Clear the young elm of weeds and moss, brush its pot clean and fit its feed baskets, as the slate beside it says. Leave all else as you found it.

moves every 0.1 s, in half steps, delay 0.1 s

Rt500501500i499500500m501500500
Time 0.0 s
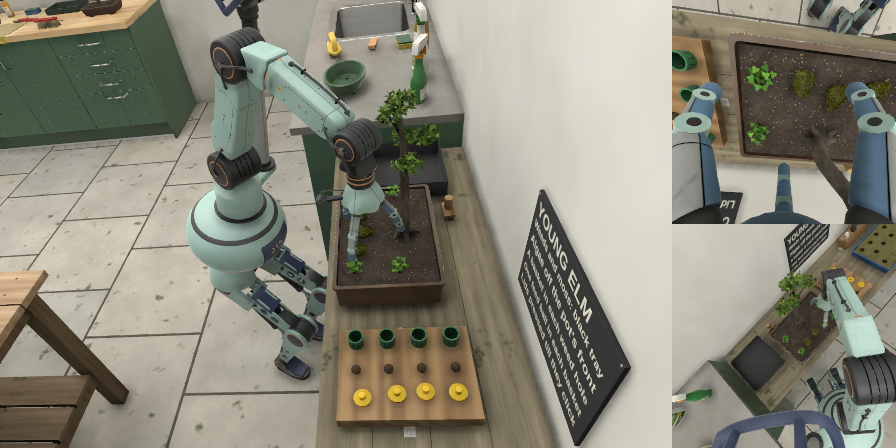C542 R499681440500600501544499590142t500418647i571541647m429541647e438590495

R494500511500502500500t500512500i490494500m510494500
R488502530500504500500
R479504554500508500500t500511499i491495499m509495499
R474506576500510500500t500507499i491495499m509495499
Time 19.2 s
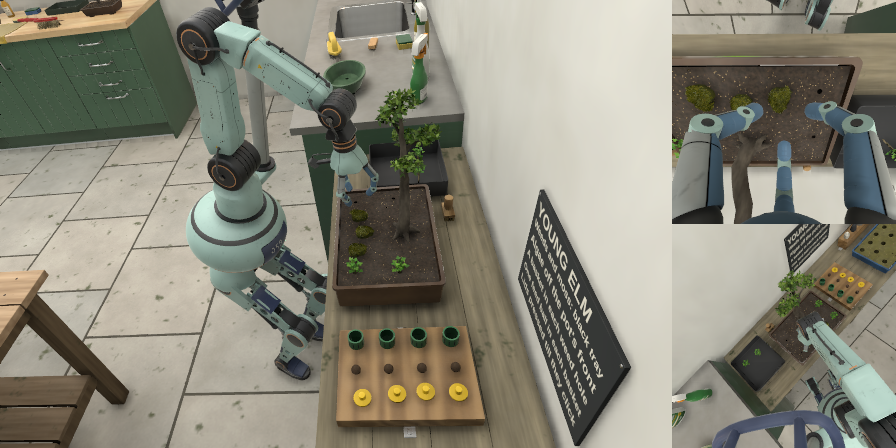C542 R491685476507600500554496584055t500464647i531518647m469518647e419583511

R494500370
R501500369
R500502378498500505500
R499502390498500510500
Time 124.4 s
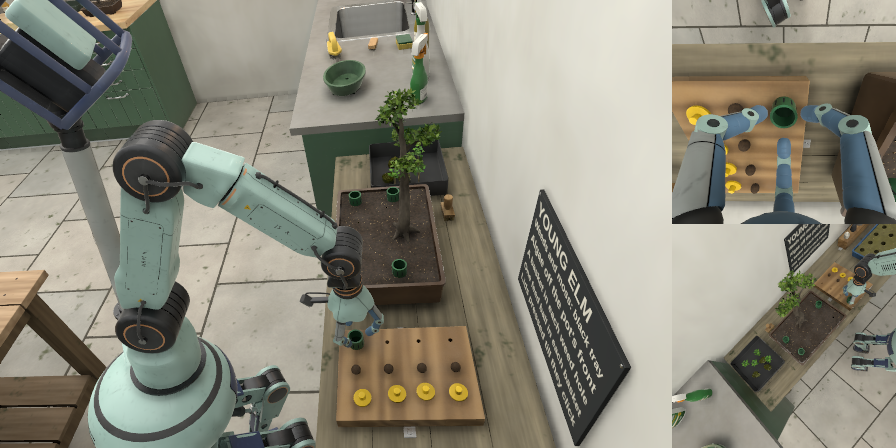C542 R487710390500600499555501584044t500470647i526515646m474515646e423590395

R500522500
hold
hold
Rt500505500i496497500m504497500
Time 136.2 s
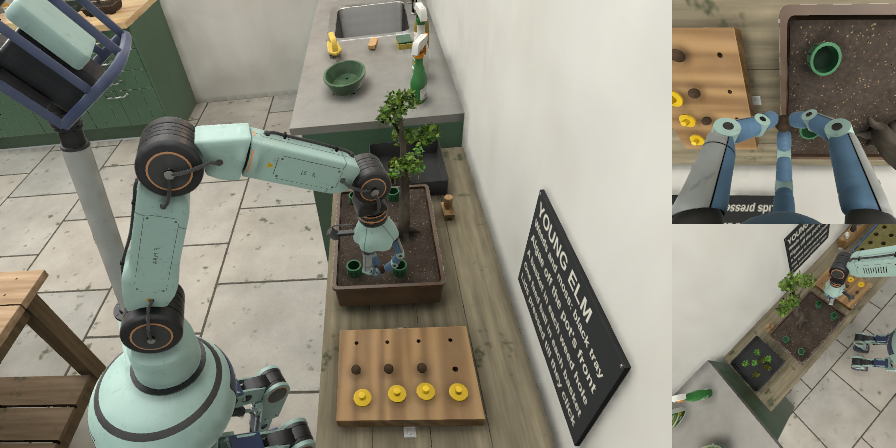C542 R500688424504600499554499584015t500484646i513508645m487508646e421590402

R441500609
R450500616501500497500
R466500620
R479500625502500499500
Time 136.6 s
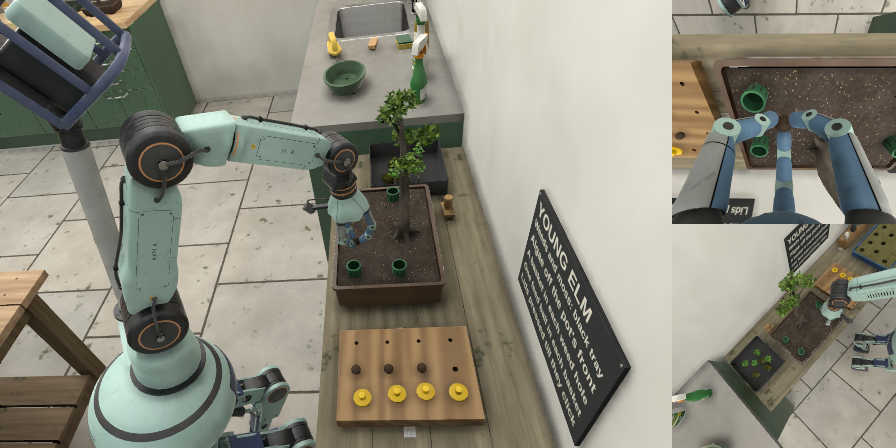C542 R489688448507600499554497584015t500484646i513508645m487508646e418590406

R493502627
R506502625i492494496m509493495
R520502623501500497500
R537500617502500495500
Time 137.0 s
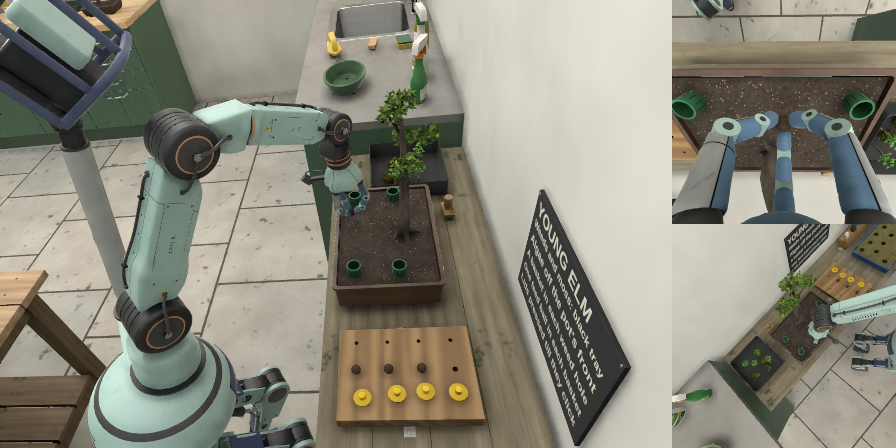C542 R490688475508600498554497584015t500484646i513507645m487508646e426598419

R565500600499500489500
R586500581498500486500
R594500560497500484500
R587502539497500484500
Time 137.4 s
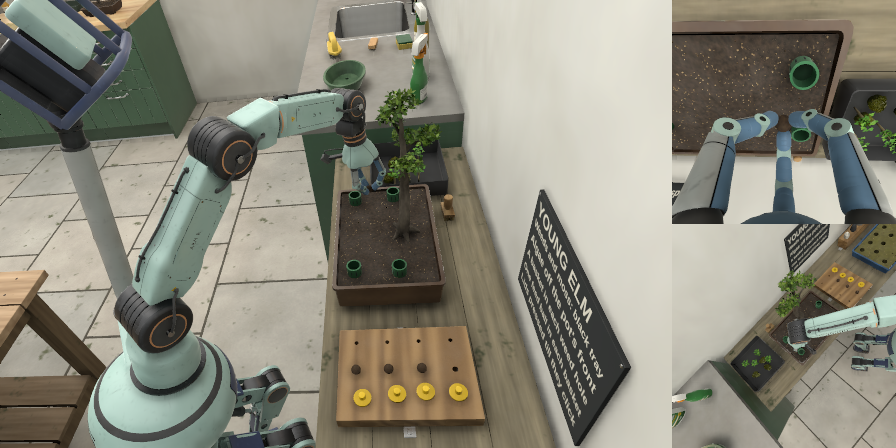C542 R507688494516599496554494584015t500484646i513507645m487508646e437613434

R568510523499500487500
R549520515498500490500
R528528509
R511530504t500507497i493496497m507495496
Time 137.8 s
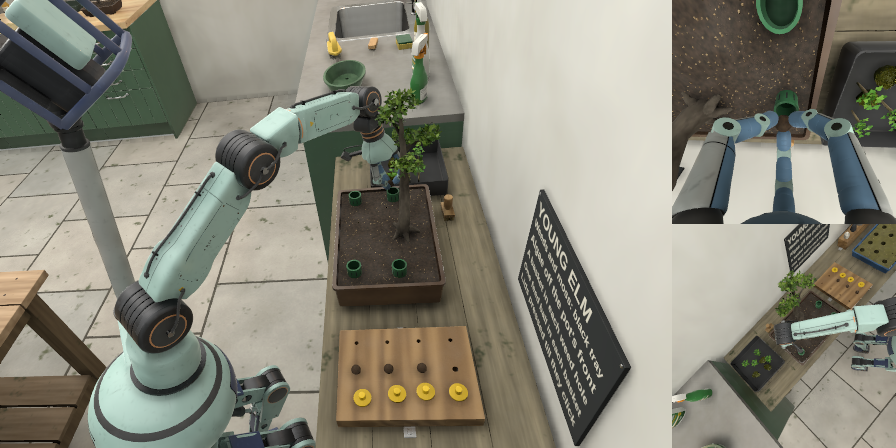C542 R518692498523597494554493584015t500484646i513507645m487508646e443624440

R504520500t500502499i498499499m502498499
Rt500499500i501500500m499501500
Rt500497500i503501500m497502500
Rt500496500i504502500m496502500
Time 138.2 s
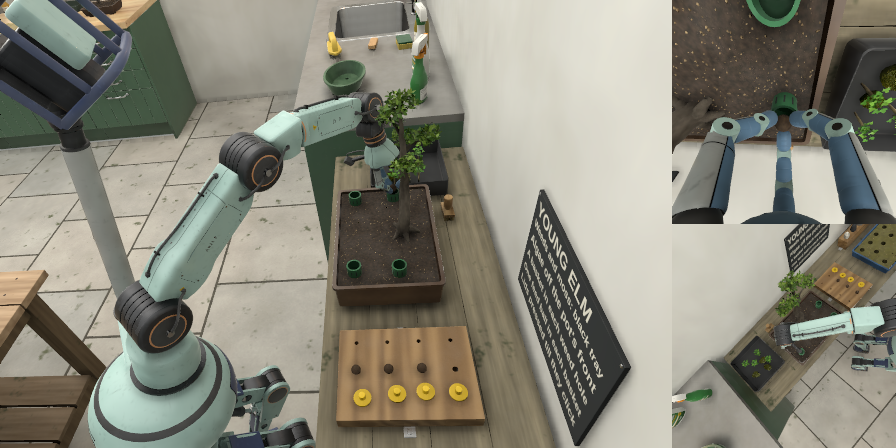C542 R518694498523597494554492584019t500482646i515508646m485509646e443624440

hold
Rt500497500i503502500
Rm498501500
Ri502501500
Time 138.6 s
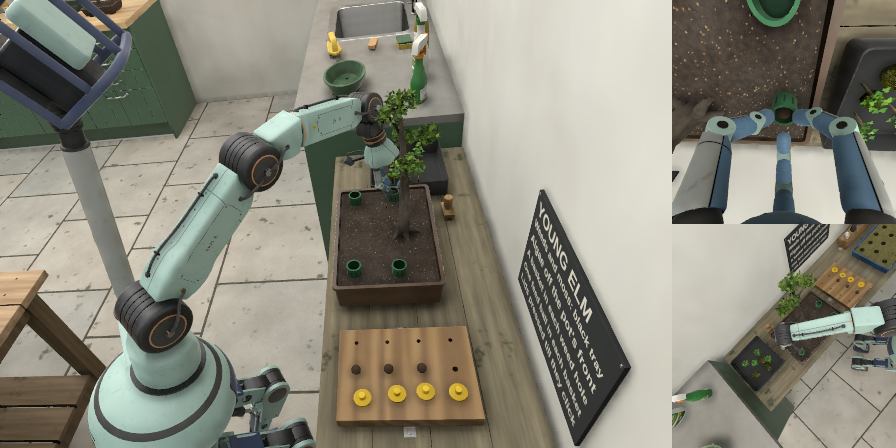C542 R518694498523597494554492584027t500478646i518510646m482510646e443624440

Ri501501501m498501501
Ri501501501
hold
Rt500499500
R497496499
R490480498
R480462496t500498501i502501500m498501500
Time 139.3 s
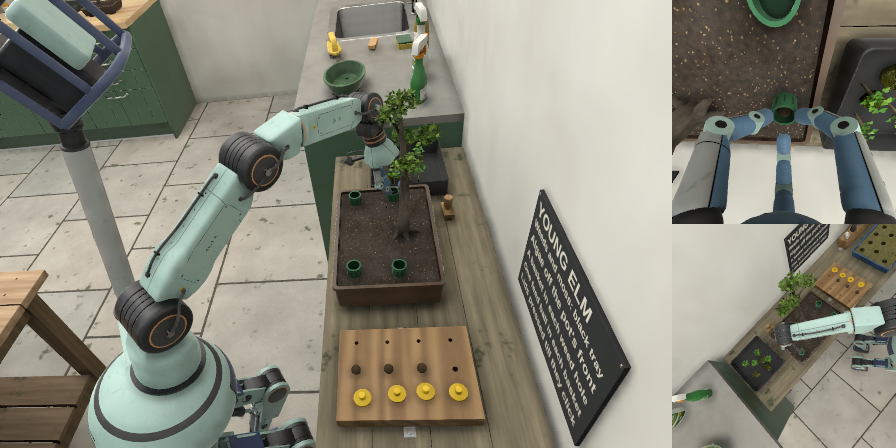C542 R518693498523597494554492584030t500477646i520511647m480511647e442623440

R461462487503500505500
R441474477504500509500t500498500
R418490461505498515500
R406504445504498518500
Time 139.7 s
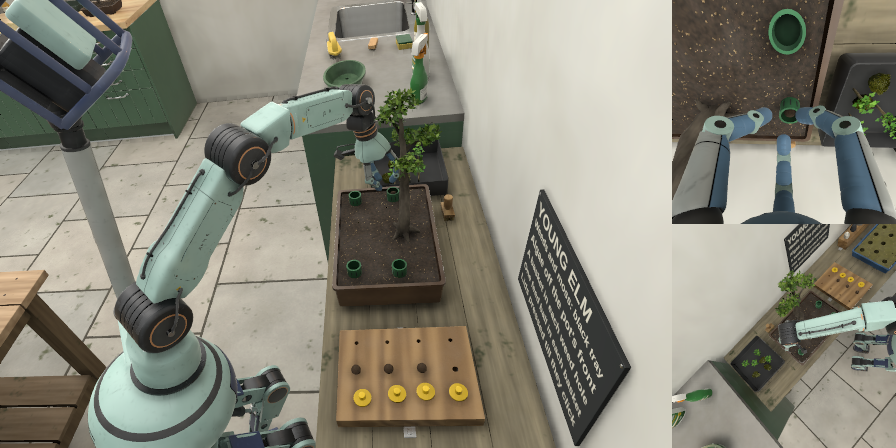C542 R508687494519598497554492584034t500475647i521512647m478512647e435610433

R413510424504500518500
R433508403504500514500
R460504386502500508500
R481502374
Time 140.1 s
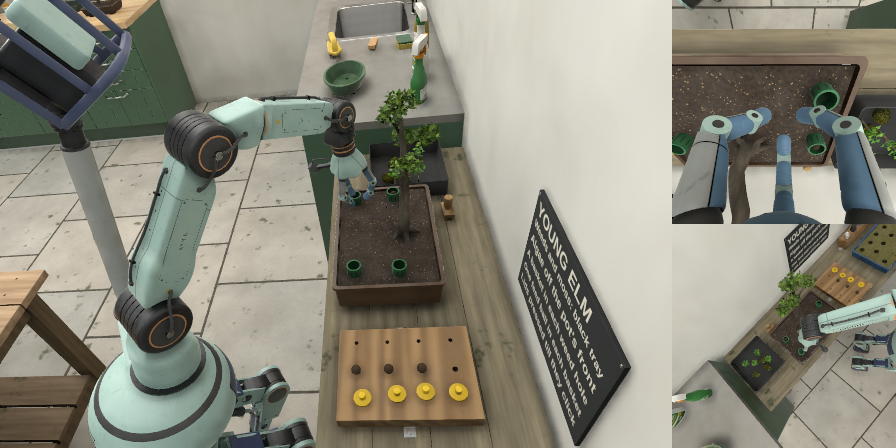C542 R490689476509600500554495584034t500475646i522512647m478512647e425596417

R494502370
R504504372499500503500
R515506372
R526510375497500504500
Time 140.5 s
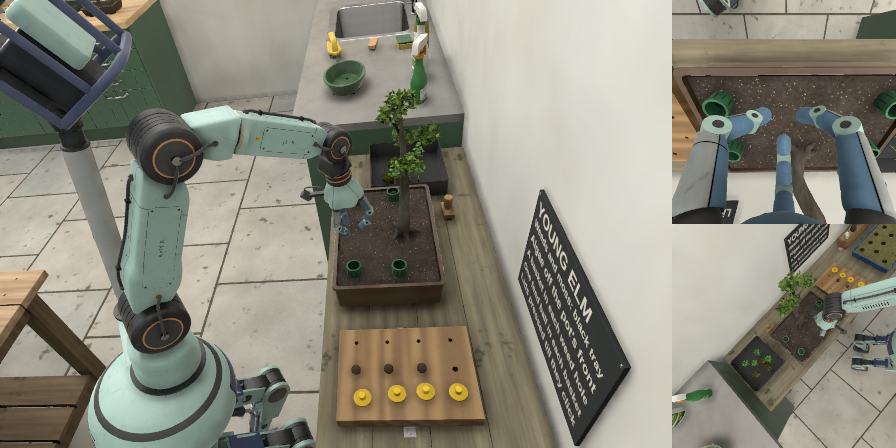C542 R489689448507600501554495584034t500475646i522512647m478512647e418590405

R537516377
R546518381497500504500
R554522384
R558524384499500503500
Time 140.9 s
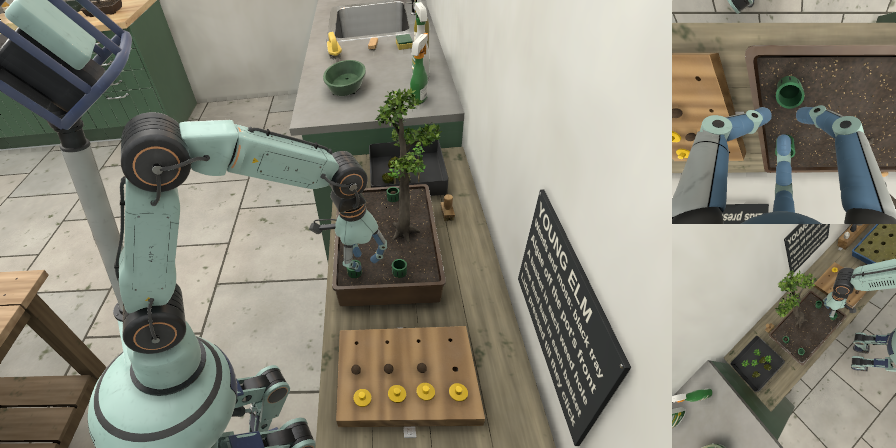C542 R497693422505600501554497584034t500475646i522512647m478512647e421590400

R560524388499500503500
R561522390497500504500
R560524388
R559524386498500501500
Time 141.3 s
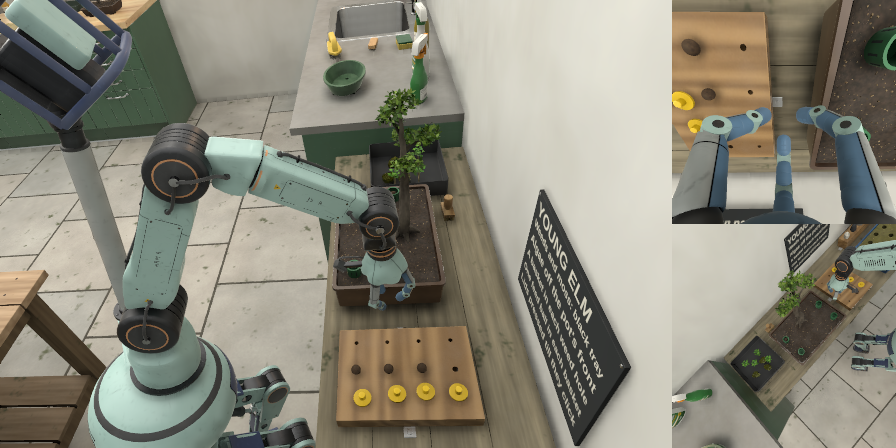C542 R510698397502600501554498584034t500475646i522512647m478512647e433596395

R555522397498500501500
R548520409499500503500
R538516429
R525510451
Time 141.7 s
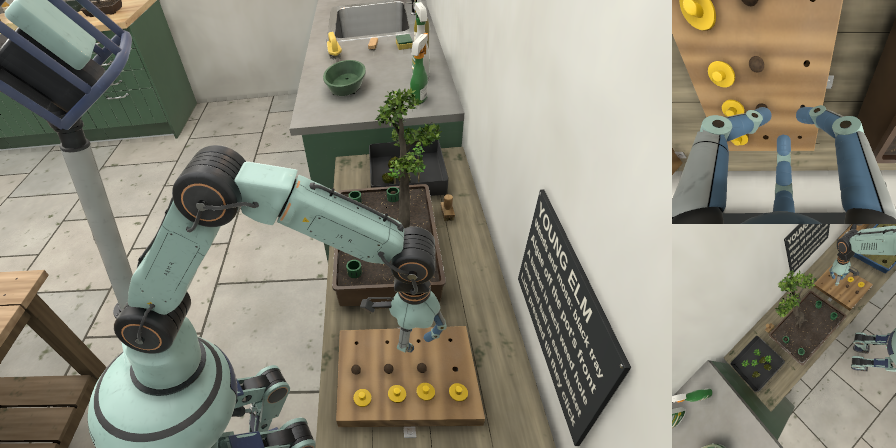C542 R521702375500600501554499584034t500475646i522512647m478512647e445603388

R515506475497500499500
hold
R500500500
hold
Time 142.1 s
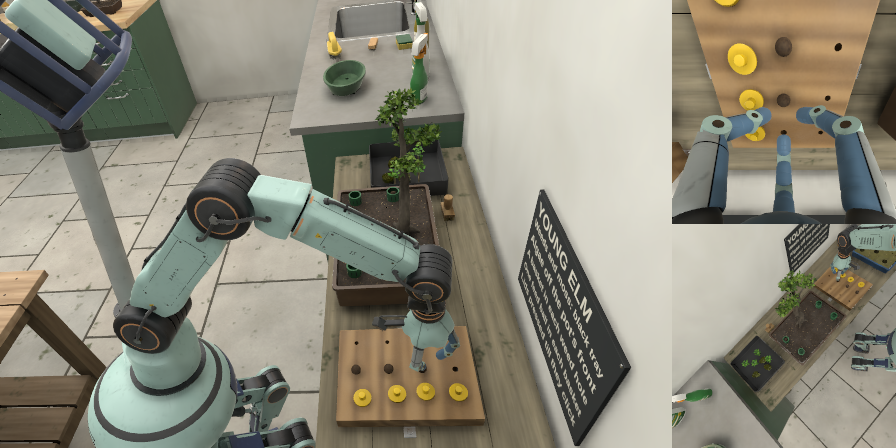C542 R524704371500600500554499584034t500475646i522512647m478512647e446604386

R500502500
R495514503
R490528502
R489536501
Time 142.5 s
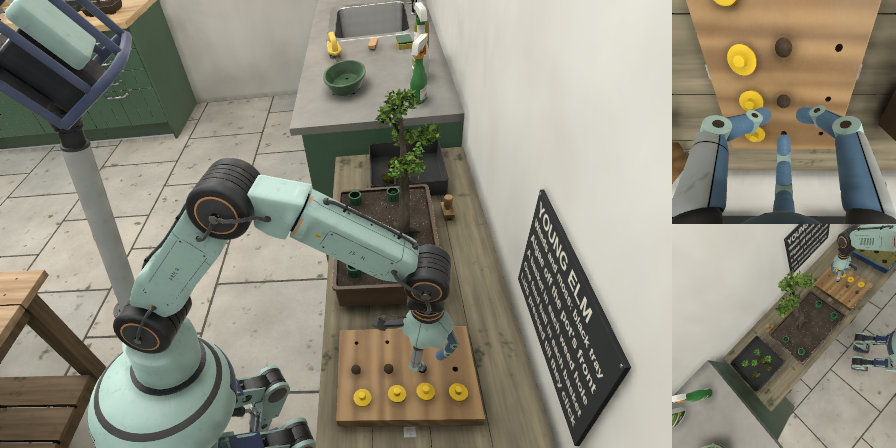C542 R523706371501600500554500584034t500475646i522512647m478512647e447605386

R491538500498502501500
R494534501
R498530501500500500500
R500516500
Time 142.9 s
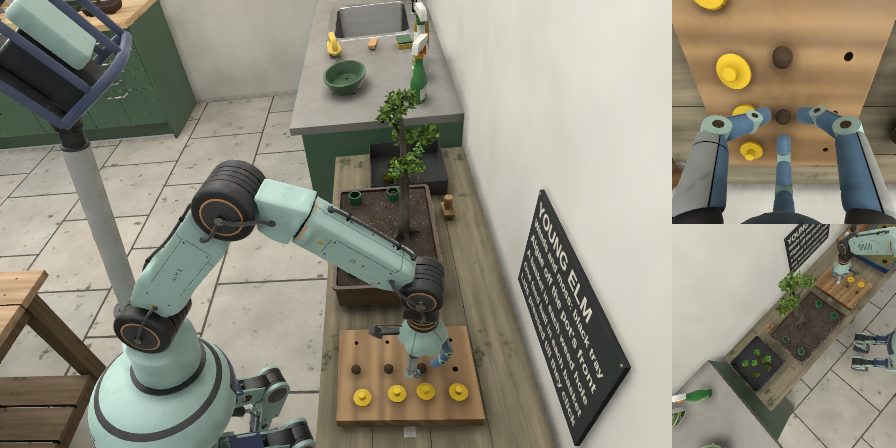C542 R521713371500600499555500584034t500475646i522512647m478512647e449606386

R500506500
hold
Rt500511500i491495500m510495500
Rt500503499i496498498m505498498
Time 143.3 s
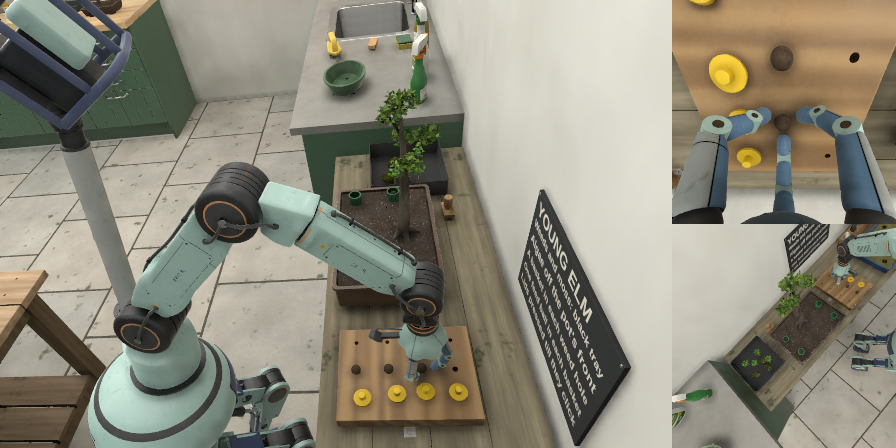C542 R521715371500600500554500584031t500477647i520512647m479512647e449607386

Rt500503500i496498500m504498500
Rt500504500i496498500m505497500
Rt500503501i497499501m503498501
Rt500504500i496498500m504498500
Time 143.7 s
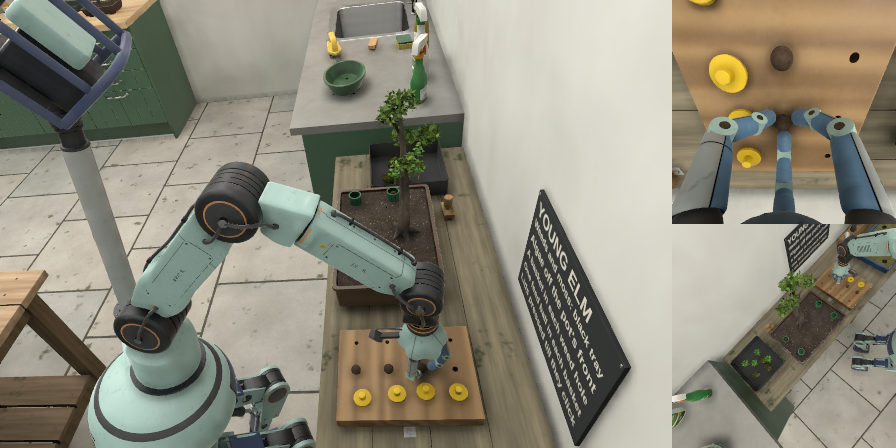C542 R521715371500600500554500584019t500482647i515509647m486509647e449607386

Rt500502499i498499499m503498498
Rt500505497i494496496m507496496
Rt500507496i492495495m509495494
Rt500506497i493496496m508495496
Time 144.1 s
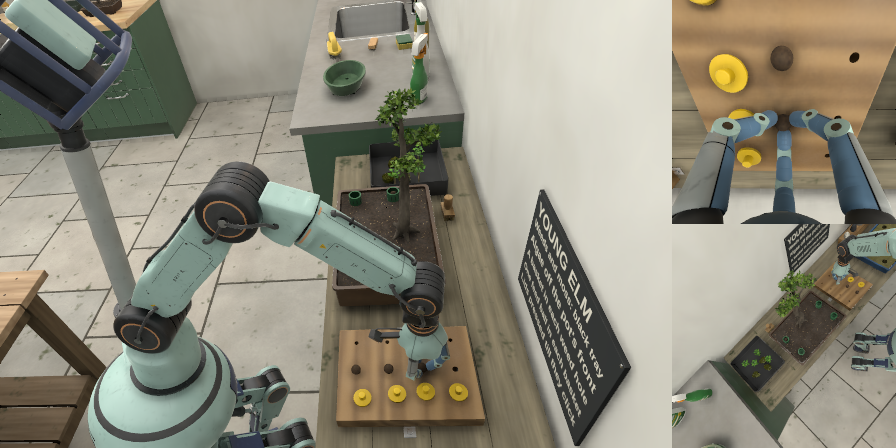C542 R521715371500600500554500584016t500483646i513508646m487508646e449607386

Rm507495496
hold
hold
R500478500
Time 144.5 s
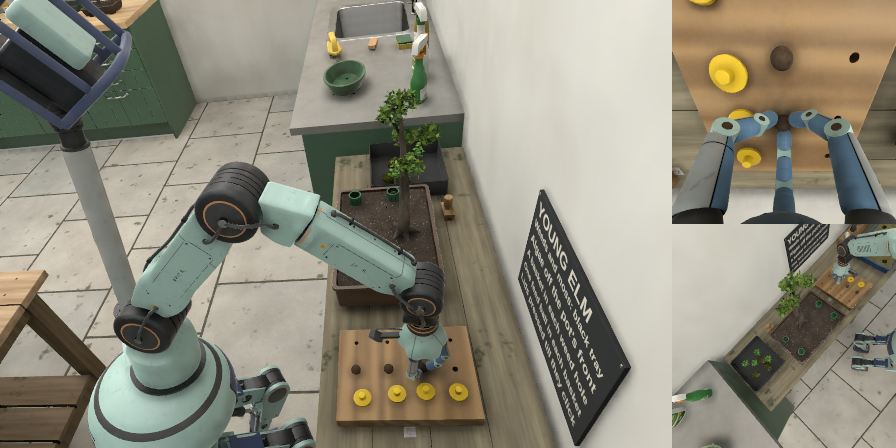C542 R521715371500600500554500584016t500483646i513508646m487508646e449607386

R500452500
R499430503
R497420508
R488430526
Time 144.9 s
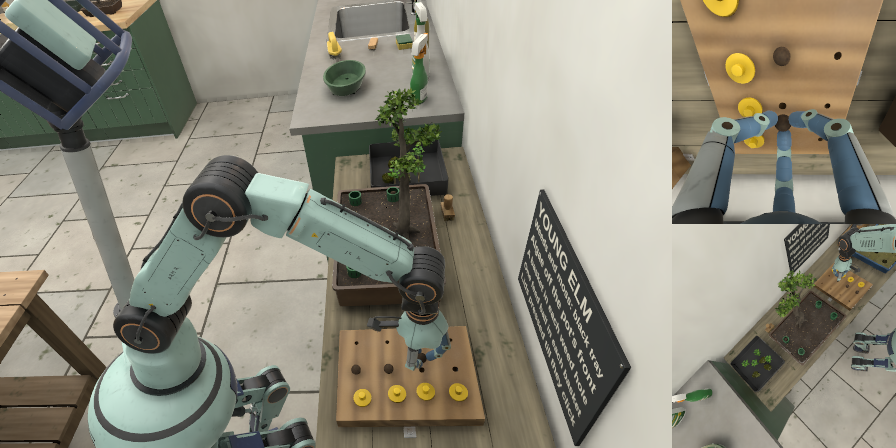C542 R521701372500600500554500584016t500483646i513508646m487508646e443602387

R476448549
R464460579
R455472598
R451478607
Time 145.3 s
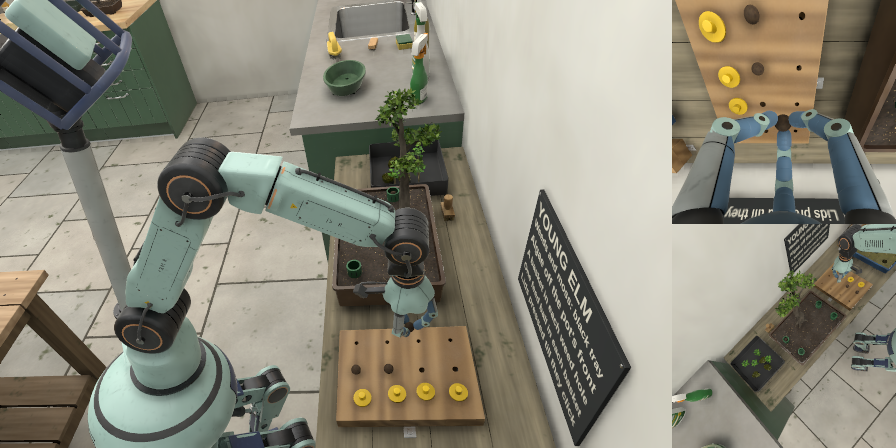C542 R514692387501600499554500584016t500483646i513508646m487508646e433596394

R449480612t500507497i492495496m508494495
R448484615502500499500t500508496i491494495m510493494
R446490616503500496500t500509496
R448496615502500495500
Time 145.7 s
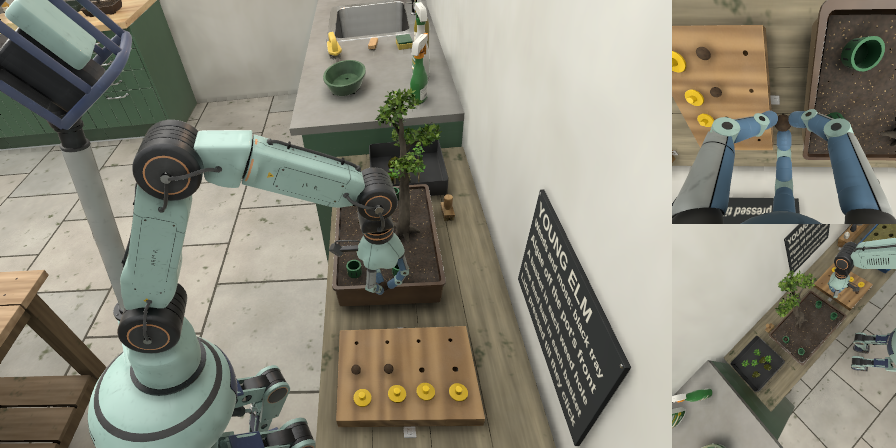C542 R502688412502600499554499584015t500483646i513507646m487508646e423591399

R449500617
R455500621501500497500
R463500619503500496500
R472500624
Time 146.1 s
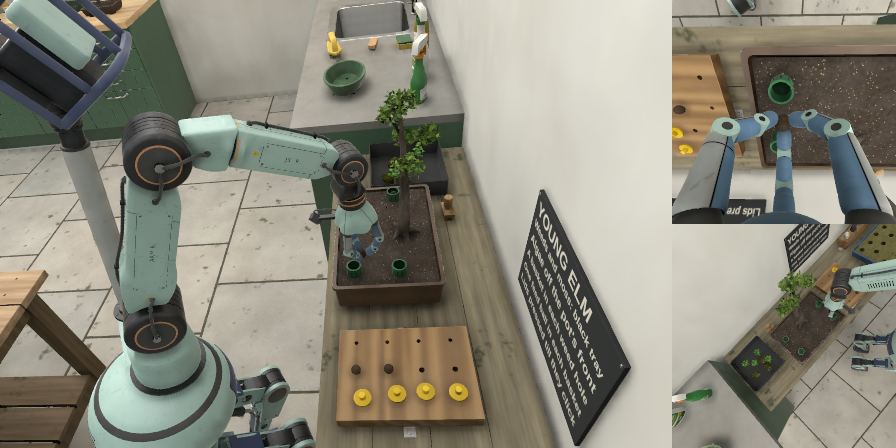C542 R492688438505600499554498584015t500483646i513507646m487508646e418590404

R482502626
R492502625502500504500
R500502628503500505500
R504502626503500505500
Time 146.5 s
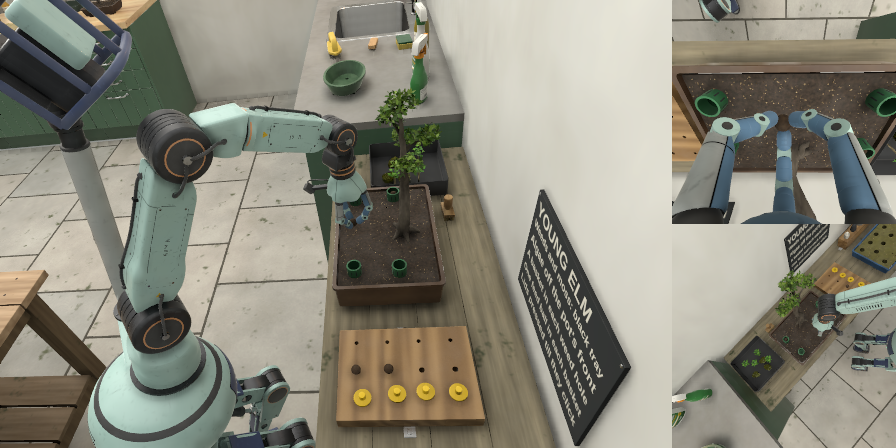C542 R490688466504600499555498584015t500483646i513507646m487508646e425595415

R506502625502500504500
R506502616502498504500
R506504597502498504500
R505512573
